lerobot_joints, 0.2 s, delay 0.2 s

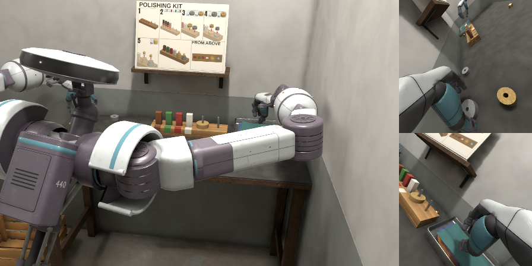R joints -46 126 77 75 125 -30 -37, 972 -331 923, 32 20 -92, 72 58 38, 25, tips 21 35 153, 30 80 155, 5 81 154. L joints 133 67 -100 69 123 -61 -68, 836 563 857, 14 8 -99, -52 86 0, 85, tips 22 -5 153, 30 -110 155, 6 -110 154. Torso joints 276. Base. Camera -619 -655 1582, 84 33 -43, 37 -93 3
{"right_j1.pos": -45.5, "right_j2.pos": 125.7, "right_j3.pos": 77.2, "right_j4.pos": 75.4, "right_j5.pos": 124.9, "right_j6.pos": -30.1, "right_j7.pos": -36.7, "right_grip.pos": 21, "right_thumb_x.pos": 21.3, "right_thumb_y.pos": 35.4, "right_thumb_z.pos": 153.2, "right_index_x.pos": 29.7, "right_index_y.pos": 80.4, "right_index_z.pos": 154.7, "right_middle_x.pos": 5.4, "right_middle_y.pos": 81.0, "right_middle_z.pos": 154.1, "left_j1.pos": 132.6, "left_j2.pos": 66.7, "left_j3.pos": -99.9, "left_j4.pos": 69.5, "left_j5.pos": 123.3, "left_j6.pos": -61.1, "left_j7.pos": -68.3, "left_grip.pos": 71, "left_thumb_x.pos": 21.8, "left_thumb_y.pos": -5.2, "left_thumb_z.pos": 153.3, "left_index_x.pos": 30.4, "left_index_y.pos": -110.4, "left_index_z.pos": 154.7, "left_middle_x.pos": 5.6, "left_middle_y.pos": -110.3, "left_middle_z.pos": 154.3, "t1.pos": 276.1, "forward.pos": 0.0, "left.pos": 0.0, "turn_left.pos": 0.0}

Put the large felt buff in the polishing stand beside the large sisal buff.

{"right_j1.pos": -45.6, "right_j2.pos": 125.7, "right_j3.pos": 77.2, "right_j4.pos": 75.4, "right_j5.pos": 124.9, "right_j6.pos": -30.2, "right_j7.pos": -36.8, "right_grip.pos": 21, "right_thumb_x.pos": 21.3, "right_thumb_y.pos": 35.5, "right_thumb_z.pos": 153.2, "right_index_x.pos": 29.7, "right_index_y.pos": 80.3, "right_index_z.pos": 154.8, "right_middle_x.pos": 6.1, "right_middle_y.pos": 81.7, "right_middle_z.pos": 154.0, "left_j1.pos": 131.5, "left_j2.pos": 65.8, "left_j3.pos": -99.2, "left_j4.pos": 67.0, "left_j5.pos": 124.3, "left_j6.pos": -61.9, "left_j7.pos": -70.9, "left_grip.pos": 72, "left_thumb_x.pos": 22.0, "left_thumb_y.pos": -4.6, "left_thumb_z.pos": 153.3, "left_index_x.pos": 30.3, "left_index_y.pos": -109.8, "left_index_z.pos": 154.7, "left_middle_x.pos": 5.7, "left_middle_y.pos": -109.8, "left_middle_z.pos": 154.3, "t1.pos": 276.1, "forward.pos": 0.0, "left.pos": 0.0, "turn_left.pos": 0.0}
